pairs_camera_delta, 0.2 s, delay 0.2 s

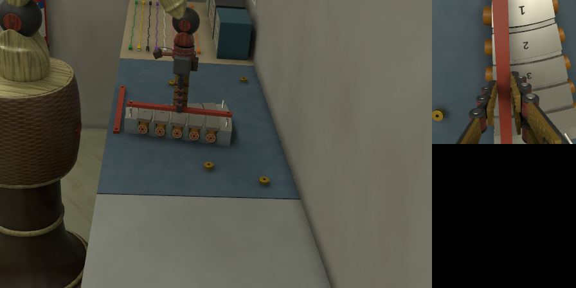R -117 -127 1777, -10 86 51, 3 -50 86, 20. Base. Camera 935, 10 -85 -51

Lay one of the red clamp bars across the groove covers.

position x=+0 y=+2 z=+2 rotation rx=+0.3 ry=+0.0 rz=-0.1 grip=-10 | base forward=+0 left=+0 turn_left=+0.0
